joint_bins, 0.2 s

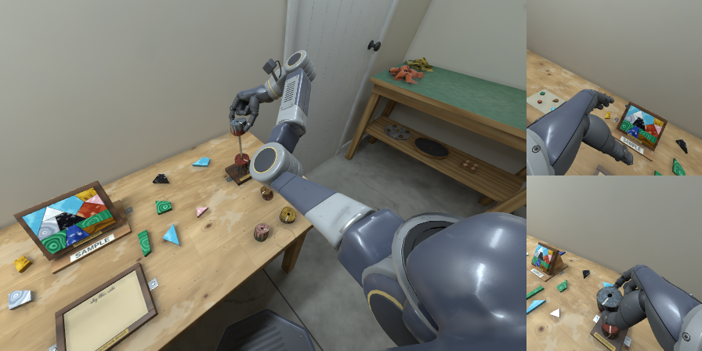R joints -6 79 53 48 0 -108 -32, 639 -152 1044, -25 53 -81, 87 49 5, 29, tips 16 16 124, 16 75 125, 6 45 63, -10 43 56, -22 42 51. L joints 98 45 -32 130 62 -97 65, 361 422 1086, 66 -38 -64, -50 -87 0, 96, tips 15 12 123, 21 -106 124, 4 -106 125, -13 -107 122, -28 -104 102. Torso joints 536. Base. Head -21 48. Camera 107 -27 1395, 62 -24 -74, -36 -93 0

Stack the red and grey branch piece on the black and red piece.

127 121 129 129 130 132 124 35 128 128 128 128 128 128 128 128 128 128 128 128 128 128 128 128 128 128 128 128 128 128 255 128 128 128 128 128 128 128 128 128 128 128 128 128 128 128 128 128 128 128 128 128
